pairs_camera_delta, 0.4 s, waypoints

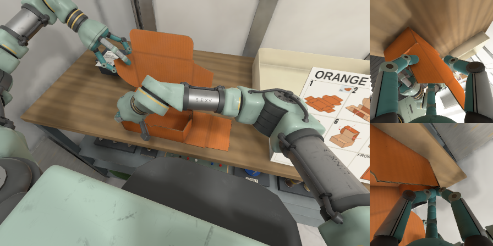R -207 -32 557, -60 12 79, -79 -24 -56, 2, tips 0 3 140, 3 11 148, -10 7 149. L -204 -211 565, 68 54 49, 33 -82 46, 61, tips 0 38 147, 34 -19 147, -33 -19 146. Base. Head 19 55. Camera 1363, 0 -57 -82

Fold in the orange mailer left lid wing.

R: position x=+3 y=+3 z=+8 rotation rx=-0.4 ry=+0.9 rz=-0.2 grip=-2 thumb thumb_x=+0 thumb_y=-6 thumb_z=+4 index index_x=-7 index_y=-13 index_z=-6 middle middle_x=+13 middle_y=-9 middle_z=-7 | L: position x=+0 y=+8 z=-3 rotation rx=-11.9 ry=-9.4 rz=-8.0 grip=-1 thumb thumb_x=+0 thumb_y=+0 thumb_z=+0 index index_x=+0 index_y=+0 index_z=+0 middle middle_x=+0 middle_y=+0 middle_z=+0
